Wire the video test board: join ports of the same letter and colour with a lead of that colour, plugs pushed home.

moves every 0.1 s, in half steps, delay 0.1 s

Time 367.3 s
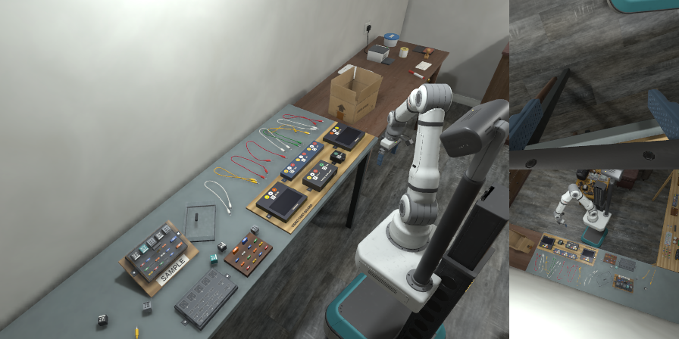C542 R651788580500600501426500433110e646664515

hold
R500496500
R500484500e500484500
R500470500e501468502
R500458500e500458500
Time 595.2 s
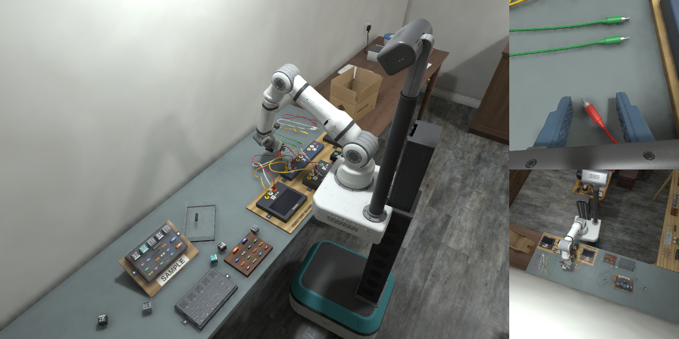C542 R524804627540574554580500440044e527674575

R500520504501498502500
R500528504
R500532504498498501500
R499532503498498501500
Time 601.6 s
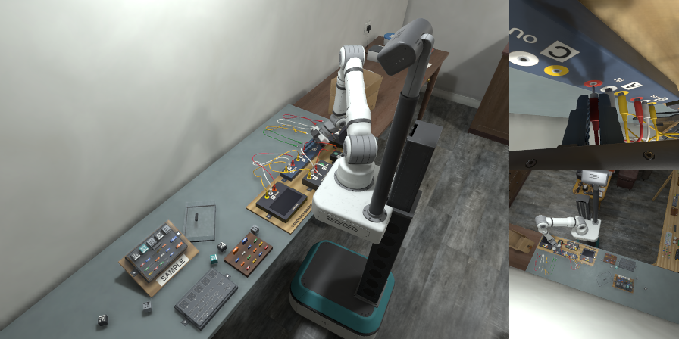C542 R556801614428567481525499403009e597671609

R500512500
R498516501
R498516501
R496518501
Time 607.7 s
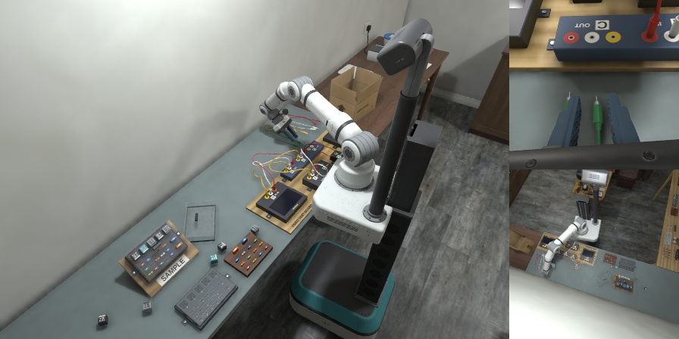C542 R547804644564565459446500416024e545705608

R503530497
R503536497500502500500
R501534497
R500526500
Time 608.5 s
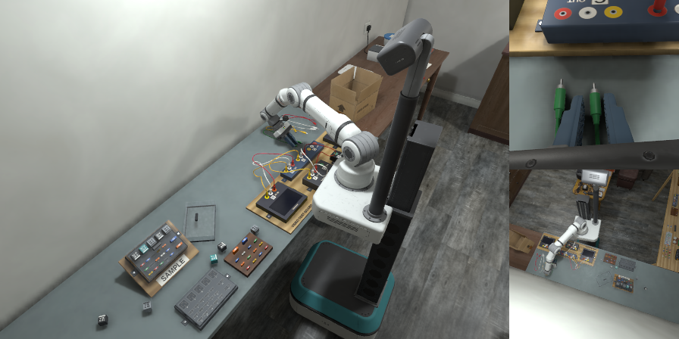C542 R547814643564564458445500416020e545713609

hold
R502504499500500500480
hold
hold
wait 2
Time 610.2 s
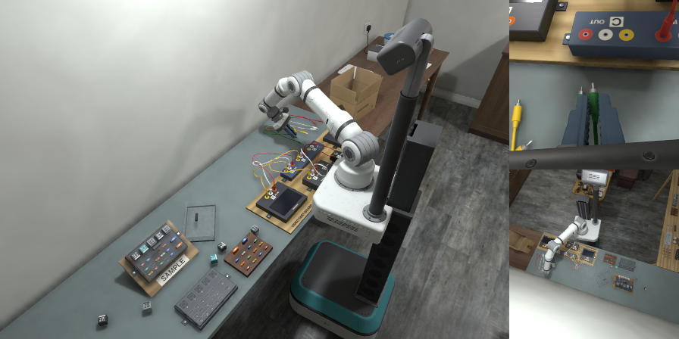C542 R546796648566572477458510410009e545689602

R489418528526476507500
R489418528524476508500
R492418529523474511500
R492420529523474511500
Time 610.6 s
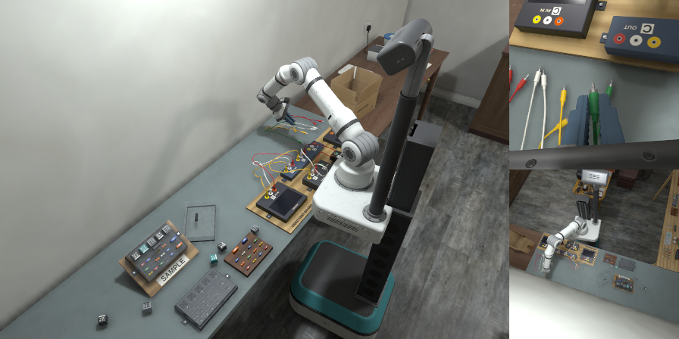C542 R544778654564577504474526407009e547670593

R491418527523476511500
R489418528523476511500
R490418529524476512500
R490416529524476512500
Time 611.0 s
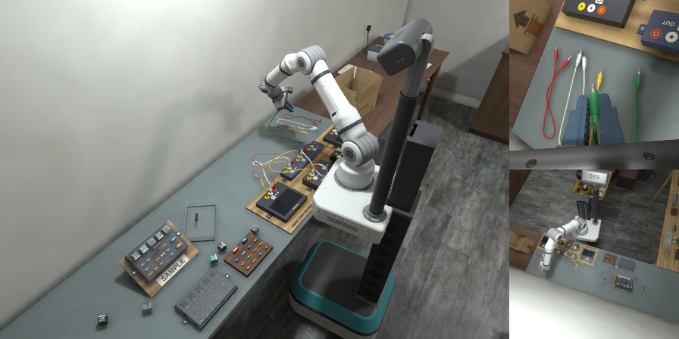C542 R542760660554579529489541409009e554655582

R492416529525476514500
R492416529525476514500
R490414529524476512500
R488412530524476512500
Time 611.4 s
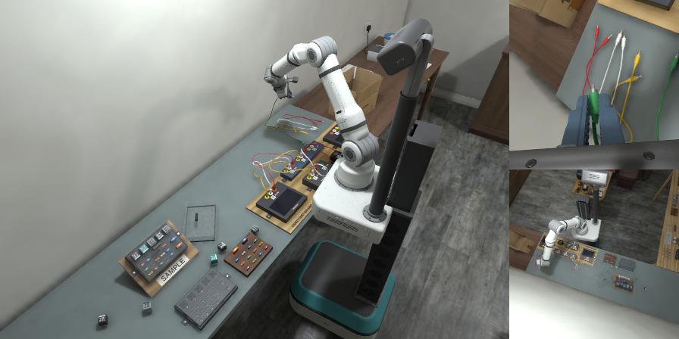C542 R540742666539577551500556417009e562643572

R488412530524476512500
R488410530524476512500
R488408530524476512500
R488408532524476512500
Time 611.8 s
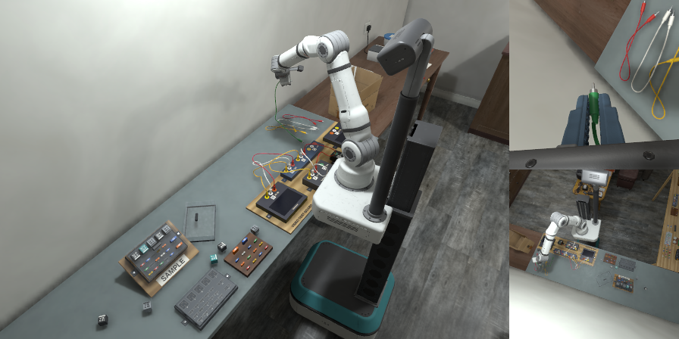C542 R537723673521568570508570429009e570636563

R488404532524476512500
R487404533523476511500
R489406534522476509500
R494418534522474507500
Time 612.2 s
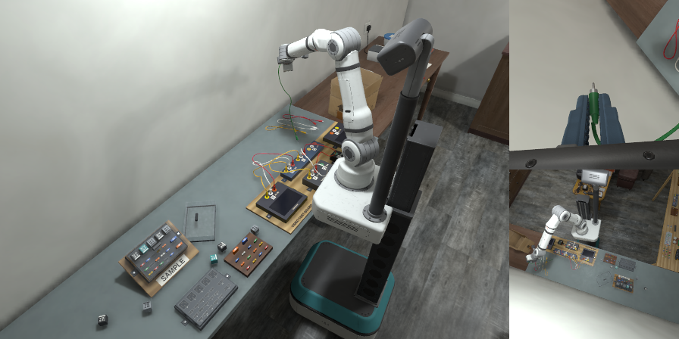C542 R535702679502556583513582444009e577632557

R503450526516476503500
R510488515506478500500
R516530498497478497500
R522564479491478493500
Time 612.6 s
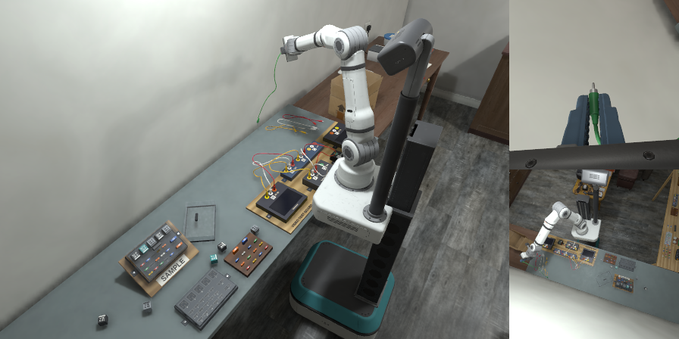C542 R535694684486549586521587455009e581630556

R522580462486478490500
R519580448484476491500
R515576437483474494500
R515572426481472494500
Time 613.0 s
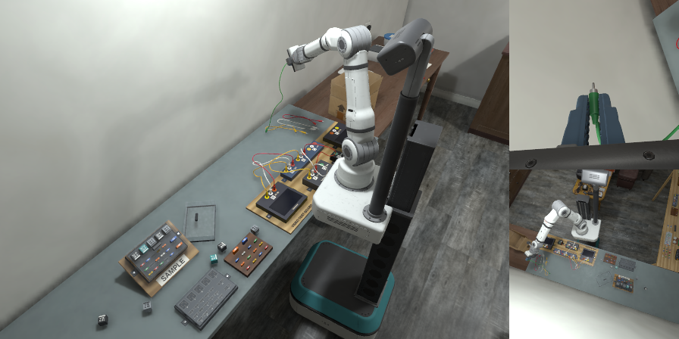C542 R540711675475558577535580451009e584630555

R515566420481472494500
R511564415479472495500
R510564413476474494500
R513564414474474495500
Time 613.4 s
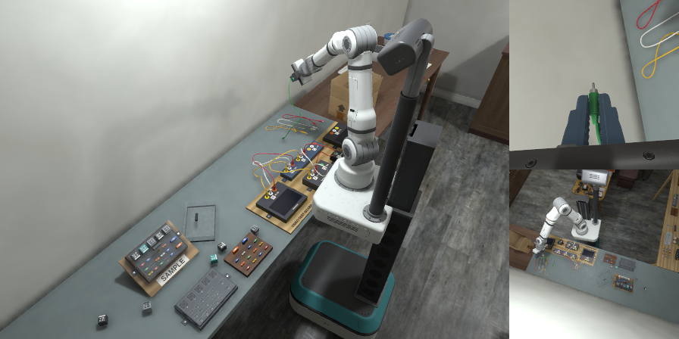C542 R542724658463570561548571449009e588628551

R512562417473474497500
R512560419473474497500
R512558419473474497500
R517556421473476497500
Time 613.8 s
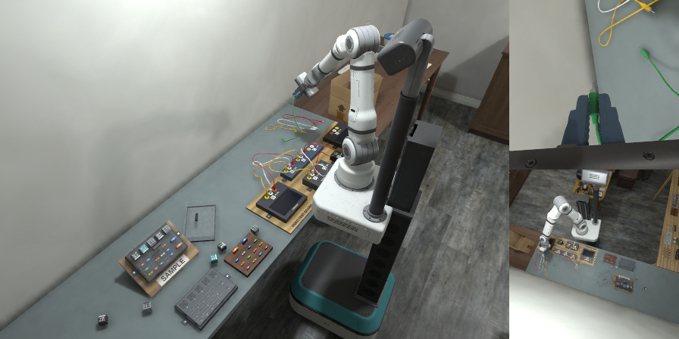C542 R545738640455581539560559447009e589628551

R527552424471480498500
R539548428470484499500
R553546429470490499500
R561544430470496499500
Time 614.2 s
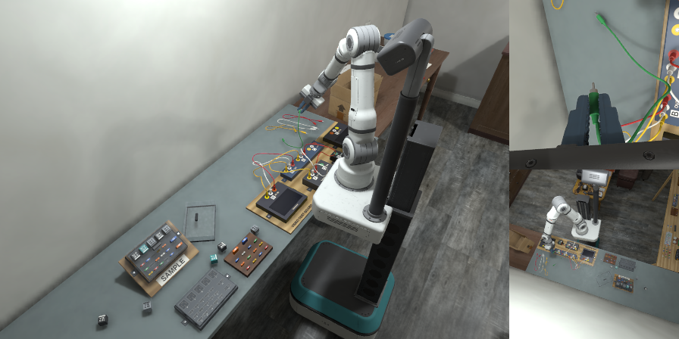C542 R551749623452587515569547444009e591629555

R563542429468500499500
R564542431468502499500
R565540433470506500500
R562540432472512500500
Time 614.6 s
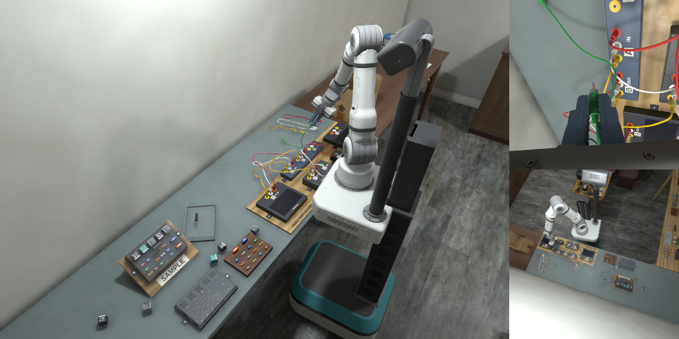C542 R565758608452588494568533435009e596631560

R561538435473518502500
R558540438475522501500
R551546447475522501500
R542554457473518502500
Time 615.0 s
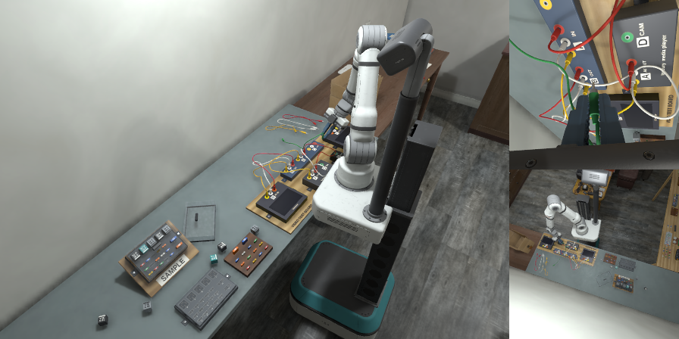C542 R578767594449585484557520421009e603634567

R528568472474512503500
R514580486476506505500
R500580494478500504500
R490570497482494503500
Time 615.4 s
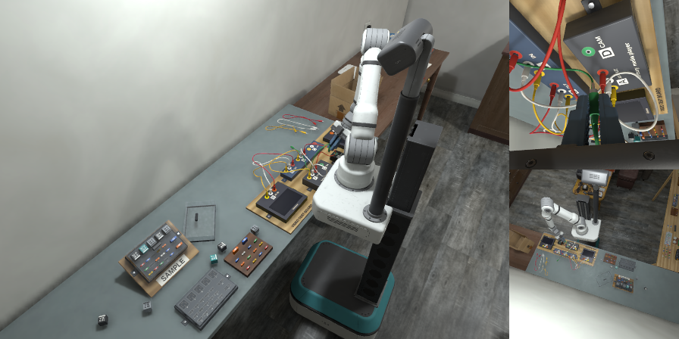C542 R583783589445579473551505414009e611648588

R477550500489490500500
R469528503496486500500
R473512502500488500500
R482504503500492500500
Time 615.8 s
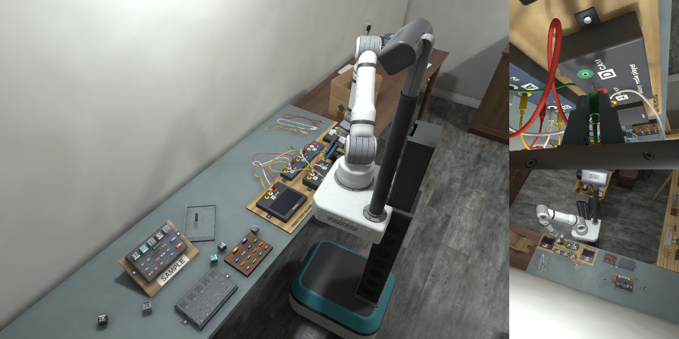C542 R578792589447576462558499418009e606656597

R490500502500496500500
hold
hold
hold
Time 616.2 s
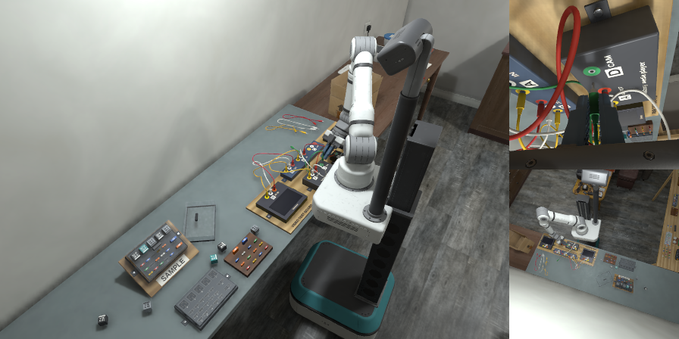C542 R576792589448576461560499420009e605656597

R500502500
R500506500
R497510499
R497510499
R497508499
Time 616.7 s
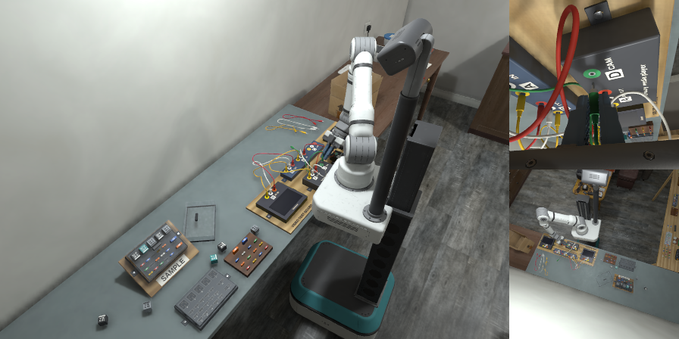C542 R576794589448576461560499420009e604658599

R500508500
R500510500
R500512500
R500512500
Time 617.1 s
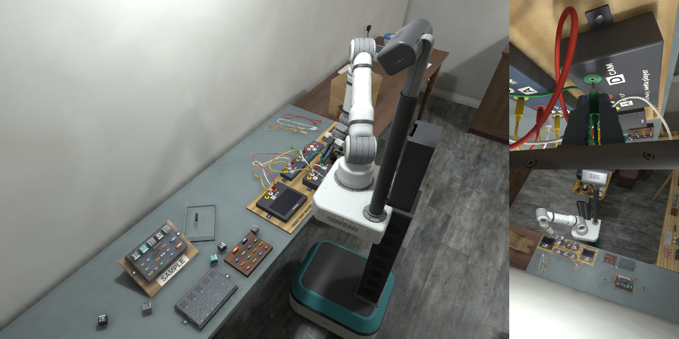C542 R576796589448576461560499420009e605660600

R500512500
R500512500
R500514500
R500516500
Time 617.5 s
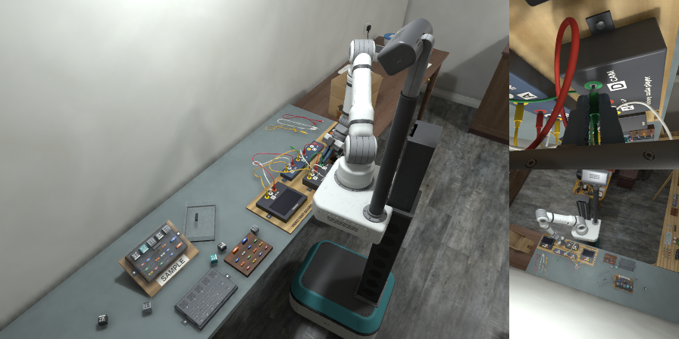C542 R576798589448575461560500420009e605662602

R499520498
R497524499
R497524499
R497522499
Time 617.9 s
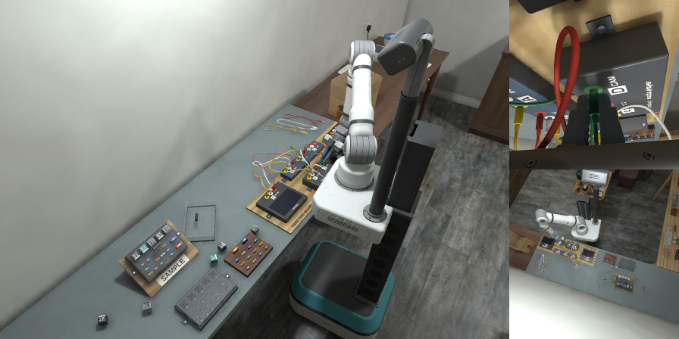C542 R576799589447575460560500420009e606663603

hold
hold
R498500501501500497500
hold
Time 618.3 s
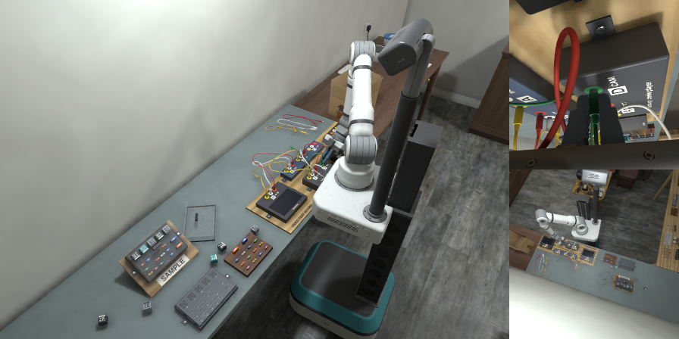C542 R576799589447575460559500420009e606663603

hold
hold
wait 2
R500502500502500499500
R503504501502500499510
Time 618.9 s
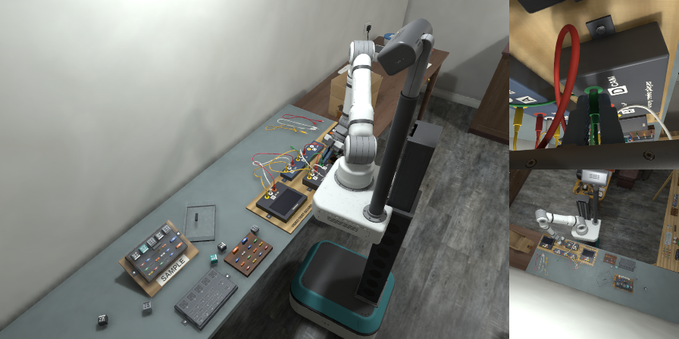C542 R576799589447575461560500420009e605663603

R503504501501500497509
hold
hold
R500498500
